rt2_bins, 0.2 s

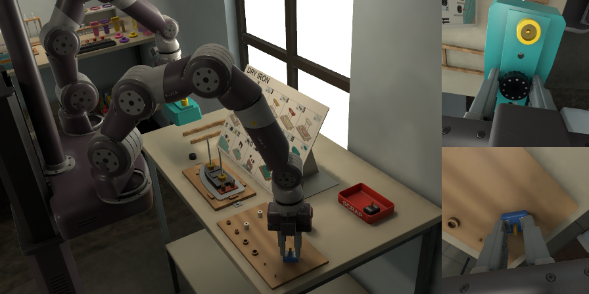R 364 -428 861, 0 -1 -100, 79 -61 0, 24. L 359 189 1041, 0 0 -100, -100 0 0, 42. Base. Camera -113 -1151 1664, 36 79 -51, 88 -46 -10

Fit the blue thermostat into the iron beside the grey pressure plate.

0 128 128 128 130 127 128 254 128 128 128 128 128 128 170 128 128 128
